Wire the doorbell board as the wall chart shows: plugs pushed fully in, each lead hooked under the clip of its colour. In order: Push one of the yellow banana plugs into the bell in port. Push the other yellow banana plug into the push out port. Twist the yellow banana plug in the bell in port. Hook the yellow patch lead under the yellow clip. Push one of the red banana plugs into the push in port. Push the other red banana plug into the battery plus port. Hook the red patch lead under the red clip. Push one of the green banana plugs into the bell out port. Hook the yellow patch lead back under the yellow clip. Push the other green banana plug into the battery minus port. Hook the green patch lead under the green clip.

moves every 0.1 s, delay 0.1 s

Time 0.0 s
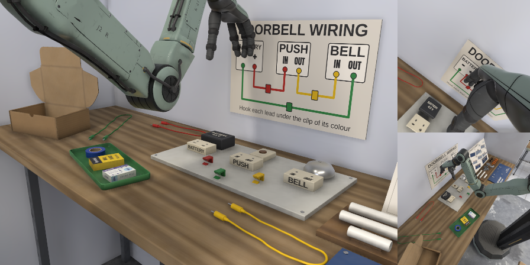C516 R517512507500600500567500574115t519487648i527625649m505626650r484626645e473526440

hold
Rm500498500
Ri497500500m500477498r500488501
Ri495500500m501448482r500451492
Ri493500499m502435455r502430465
Rm502452449r503439437
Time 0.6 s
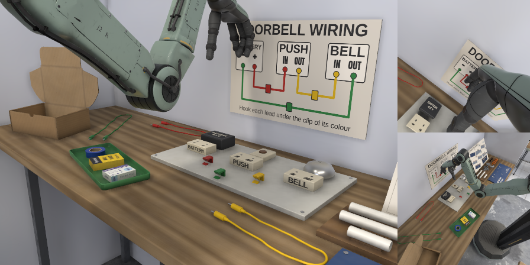C516 R517512507500600500567500574093t519487648i522624649m506574631r483578637e473526440

Rm502479463r504470444
hold
Rm501498492r500500491
Ri499500500m500499494
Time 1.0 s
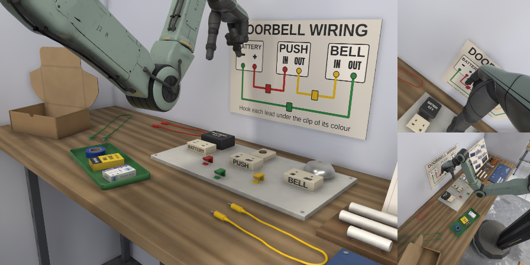C516 R517512507500600500567500574081t520487647i520621650m508553595r487548581e473526440

R500504492503500498500t500503501i500497500
R499510479507500496500t500507501i500494500
R498516466510500495500t500510501i500491500
R499520458510500496500t500511501i500491500
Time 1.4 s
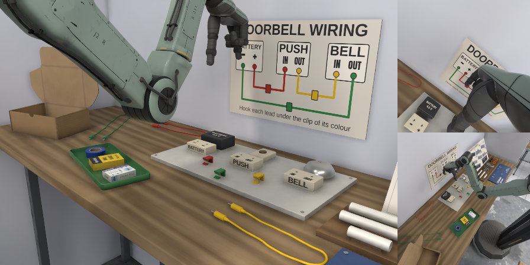C516 R517515501504600507567491574073t520492649i520615650m508552589r487548580e472531436

R499523454508501499500t500510500i500490500
R500525454505501503500t500511500i500489498
R501526454503501505500t500510500i500489492
R501526453502501506500t500508497i501490486
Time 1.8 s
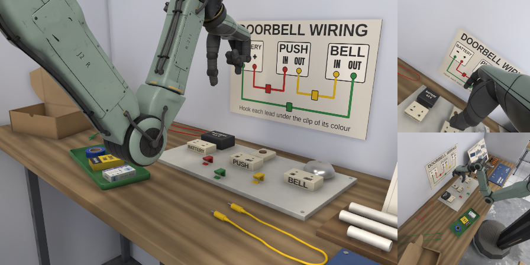C516 R517525481505598519568483571053t520505649i520602649m508552589r487548580e467547416

R501525453501501507500t500509491i502491483
R501525454501501508500t501510485i502491488
R501525454501501508500t502510483i502491494
R501526454501500508500t502509488i502490499
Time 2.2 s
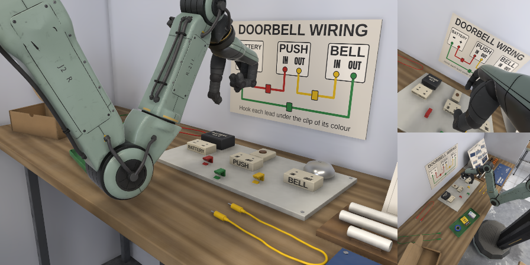C516 R516536461496597522571487570033t521518638i522588631m508552589r487548580e462555398

R501526454501500507500t501509494i501495500
R500526454502500506500t500510498i500495500
R500526454504500505500i500496500
R500527454505501505500t500505500
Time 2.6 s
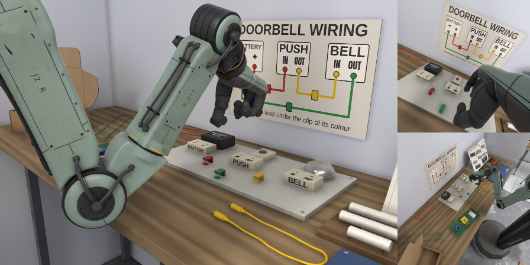C516 R516547441486596526571491570018t522530629i523580631m508552589r487548580e453560384

R499527455504501504500t500501500
R499528456504501503500t500501500
R499529456504501503500t500502500
R498530457503501503500t500501499i500498499r500500499
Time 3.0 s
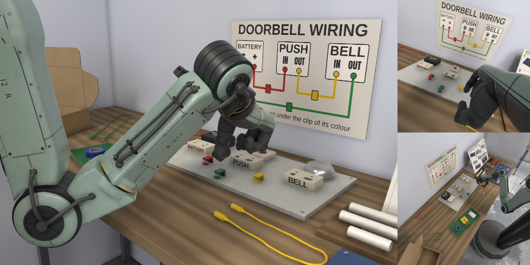C516 R516559421481592534573490568013t522533629i523578631m508552589r487548580e440563375

R498529461502501502500t501504498i501494498m500500497r500500497
R498527467501500502500t500501500i500500499m500501500r500500499
R498525475500500501500i500502501r500500501
R498523483m500500502
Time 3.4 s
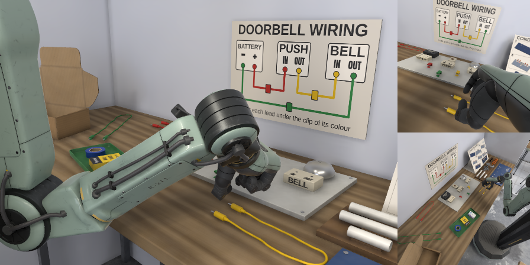C516 R515572405479590539574489566009t522536628i524575629m508552588r487548579e432563374

R498516492r500500501
R499506497
hold
R500500500
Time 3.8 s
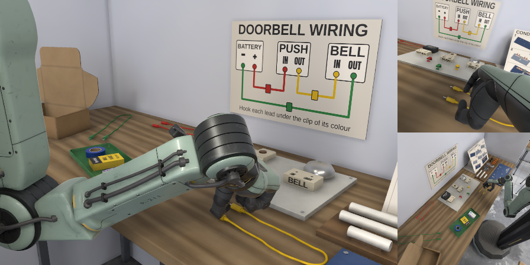C516 R514577401479590538574489566011t522535629i524578631m508552590r487548580e429563374

hold
R495507507
R487517517500501500500
R484522518500502500500
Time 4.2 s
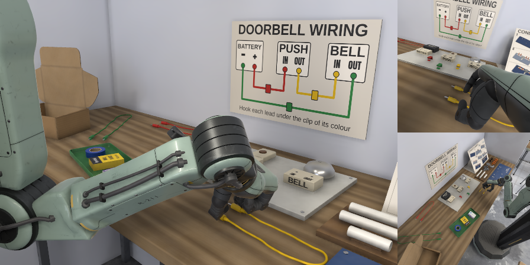C516 R512579403479590538574489566011t522535629i524578631m508552590r487548580e428563375

R488520513
R494516506
R499513501
R500508500
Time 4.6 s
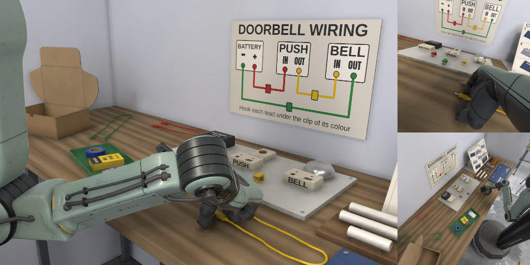C516 R508588408480590538575489565011t522535629i524578631m508552590r487548580e418563376

hold
R500504501
hold
Rt498498502
R500503501
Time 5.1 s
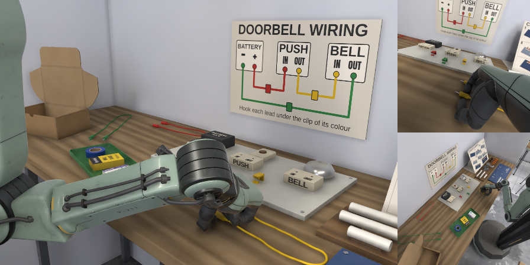C516 R508588408480590538575490565010t524536627i524578631m508552590r487548580e418563376

R500501501i500499500
Rt498502502i500496500
Rt499504501i500495500
Ri500495500
R501502501i500494500
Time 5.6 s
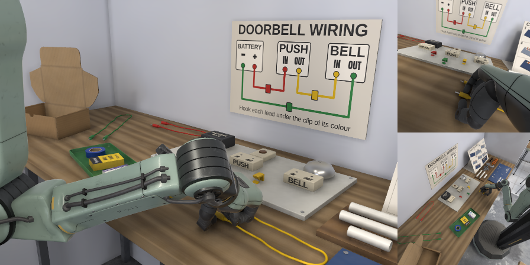C516 R508588408480590538575490565006t523538628i524574631m508552589r487548580e418563376

Ri501494500
Rt499501501i501494500
Rt499501501i501494500
Rt499503501i501494500
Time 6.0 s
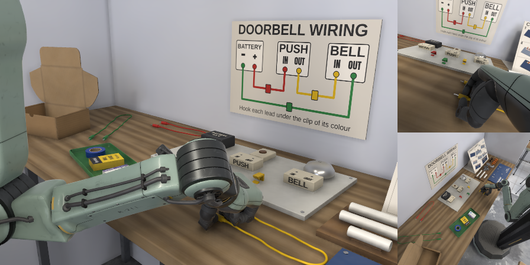C516 R508588408480590538575490565001t523540628i525568631m508552589r487548580e418563376

Rt499499500i500499499
Rt500503498i501496497m500500498r500500498
Rt500507496i501493494m500500496r500500496
Rt500510496i501491495
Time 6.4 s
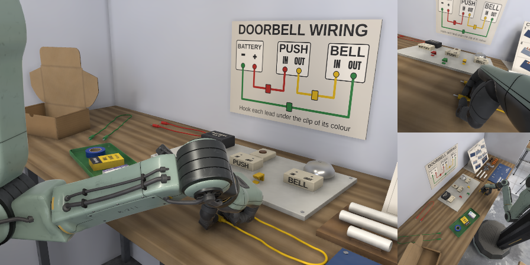C516 R508588408480590538575490565000t523540628i525565631m508552588r487548579e418563376

R500499500m500500496r500500496
R500496500t500510496i502491495m500500496r500500497
R501492501t500509497i502491496m500500496r500500497
R501490500t500505498i501494497m500500496r500500497
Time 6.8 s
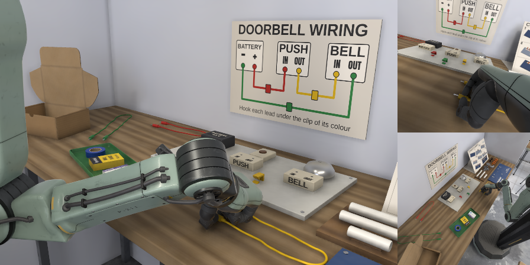C516 R508587408480590538575489565000t523541628i525565631m508552584r487549575e418563376

R500488500t500504499i501495498m500500496r500501497
R500485500t500504498m500500496r500501497
R500488500m500500497r500501497
Rt500505498m500501497r500501497
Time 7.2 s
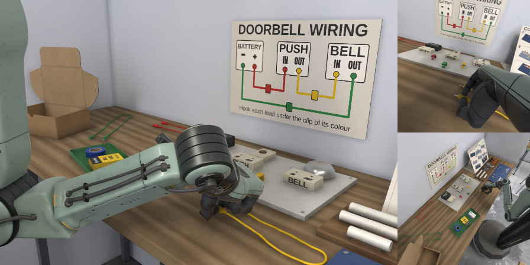C516 R508582408480590538575489565000t523541629i525565631m508552579r487549571e420563376

hold
R500500500
Rm500501499r499502499
R504494505497499498500
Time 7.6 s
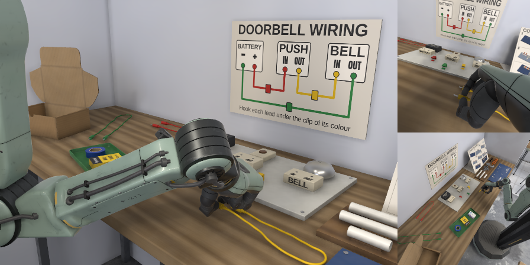C516 R508581408480590538575489565000t523541629i525565631m508553576r487550568e420563376

R511486513493496495500
R518479522489494491500
R524474527485493488500
R527473530484492487500t501506497i500495497
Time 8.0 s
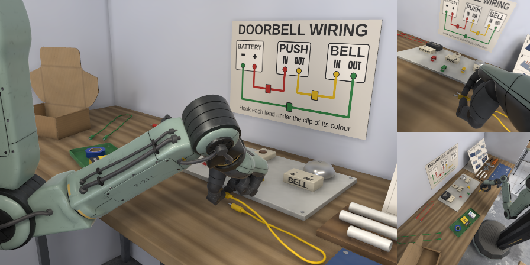C516 R513576413485595528571491570000t523541629i525565631m508554575r486552567e426563374

R528473532484492486500t501507496i500494496
R528476531484492484500t501508496i501493496
R526480530484492482500t502509496i502492495
R523487527486493480500t501510496i502491495
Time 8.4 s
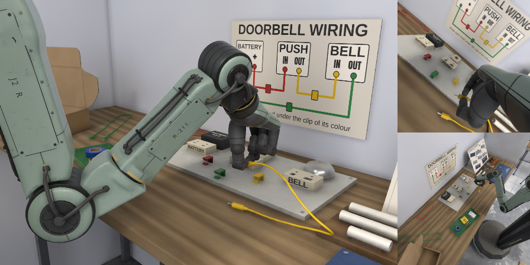C516 R528563427508600498559497581000t523541628i525565631m508554575r486552567e448561381

R521492523488493477500t501510495i502490494
R520497521489492475500
R519502520489492475500t501510495
R520505519489493474500
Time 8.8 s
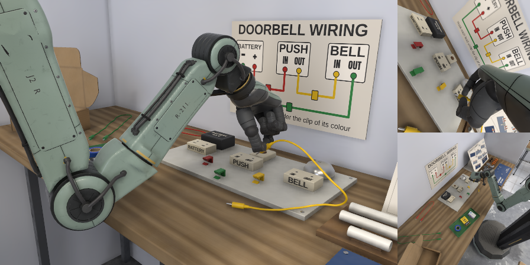C516 R539560437542589482548495588000t523541628i525565631m508554575r486552567e445562385

R521508518488492474500
R521511517488492474500
R522514515489492474500
R520516512491494480500
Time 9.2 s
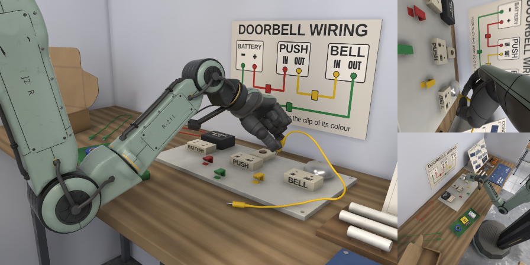C516 R550562445574563474536496593000t523541628i525565631m508554575r486552567e439563382

R517517507495496489500
R512513503499498495500
R506507499
R501503498t501509496i501492496
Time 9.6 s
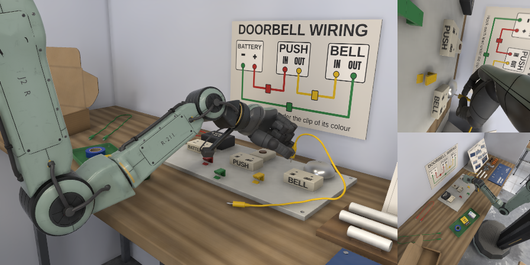C516 R557566449583549474531497595000t523541628i525565631m508554575r486552567e439563382

Rt500506497i500495497
Rt500504498i500496498
hold
hold
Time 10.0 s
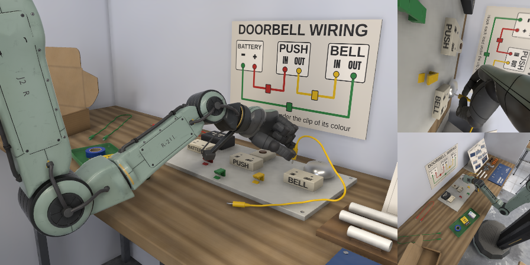C516 R557567448583549475531496595000t523541628i525565631m508554575r486552567e438563382

R501502499499500499500t501505498
R503506499498499497500
R504508499498499496500
R504509499498500496500
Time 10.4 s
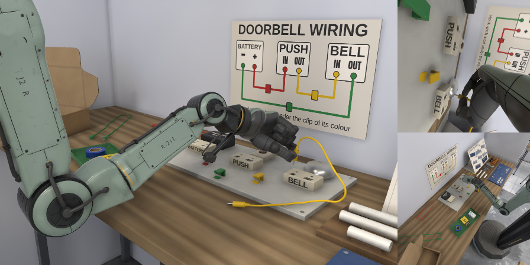C516 R558568448584547474530497595000t523541628i525565631m508554575r486552567e438563382

R503507500499500497500
R501506500
R500505500
R500506500
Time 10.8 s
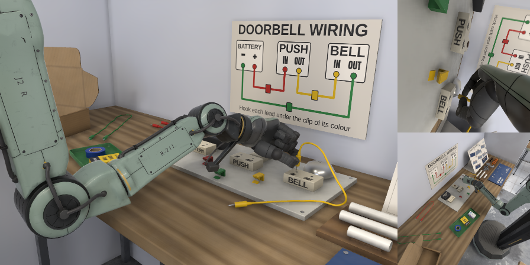C516 R559571448586543474530497595000t523541629i525565631m508554575r486552567e437563381

R500504500
hold
hold
hold
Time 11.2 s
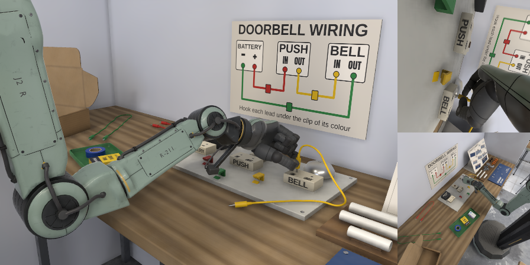C516 R559572448586543474530497595000t523541628i525565631m508554575r486552567e437563381

Ri501495497
Rt500507497i501494497
R499502500t501509496i502492496m500500501
R498504500t501512494i502489494
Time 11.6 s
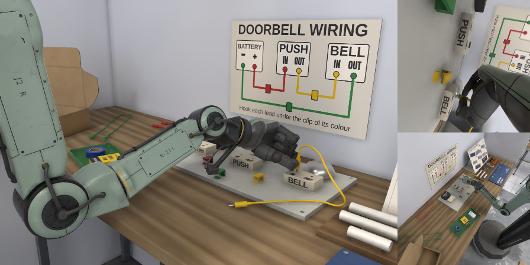C516 R559572448586543474530497595000t523541628i525566631m508554575r486552567e437563381

R498505500t502514493i503487492
R499506500499500500500t502514492i503486491
R499506500
hold
